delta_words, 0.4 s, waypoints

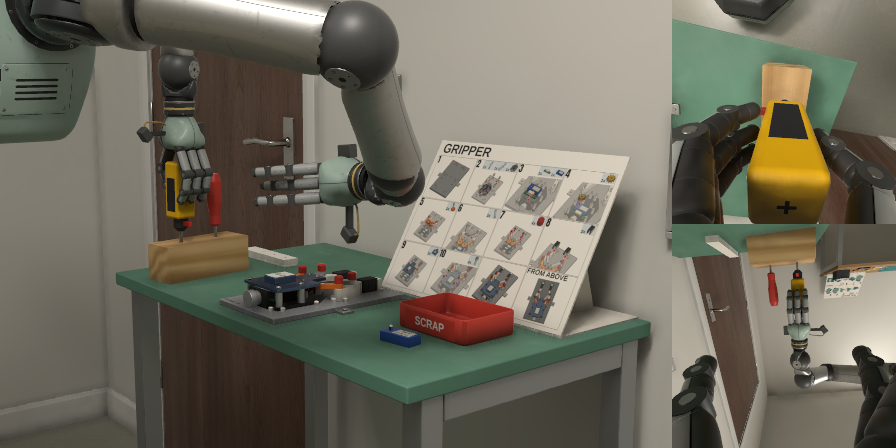R -50 197 1597, -60 10 79, -79 0 -61, 126, tips 0 -76 145, 23 103 129, 0 74 147, -23 103 129. L -298 248 1846, -1 100 1, -70 -1 71, 45, tips 0 33 145, 23 -31 147, 0 -31 147, -23 -31 147. Base. Camera 414, 0 17 99, 100 0 0

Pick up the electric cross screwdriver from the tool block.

R right 0t500500500i500500500m500500500r500500500 L right 0 close 9t500497500i500508500m500504500r500508500 B500500500
